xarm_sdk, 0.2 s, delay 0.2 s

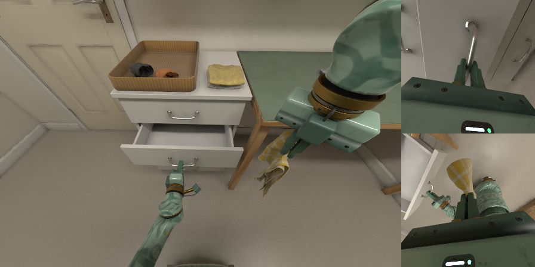R 430 -189 867, 0 0 -100, -64 -77 0, 3. L 564 92 532, 96 -4 -27, -27 2 -96, 11. Base. Head 0 50. Camera 274 0 1109, 64 0 -77, 0 -100 0
right.set_servo_cartesian([429.6, -189.4, 866.8, 179.9, 0.1, -40.0])
right.set_gripper_position(27)
left.set_servo_cartesian([564.0, 91.8, 531.8, -105.5, 0.6, -92.5])
left.set_gripper_position(86)
base.move(0.0, 0.0, 0.0)
head.move(0.0, 50.1)

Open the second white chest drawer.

right.set_servo_cartesian([428.6, -189.3, 867.4, 179.9, 0.1, -40.0])
right.set_gripper_position(39)
left.set_servo_cartesian([522.2, 91.2, 532.2, -105.9, 0.0, -92.4])
left.set_gripper_position(0)
